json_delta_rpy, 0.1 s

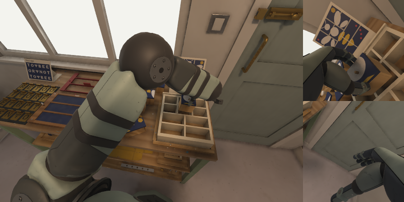R 430 -357 262, 0 0 -100, 100 0 0, 81, tips 13 -10 103, 18 89 104, 3 90 105, -11 90 102. L 583 50 161, 1 10 -99, -96 -27 -4, 49, tips 13 -9 105, 20 -71 105, 5 -70 105, -9 -36 47. Base. Head 26 49. Camera 125 33 630, 59 29 -75, 44 -90 0

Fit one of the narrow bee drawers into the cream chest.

{"right": {"position": {"x": -0.3, "y": 0.0, "z": 0.1}}, "left": {"position": {"x": -0.1, "y": -0.1, "z": -1.5}, "rotation": {"roll": 0.2, "pitch": 0.1, "yaw": 0.0}, "grip": 0.42, "thumb": {"thumb_x": 0.5, "thumb_y": -1.8, "thumb_z": -0.8}}}
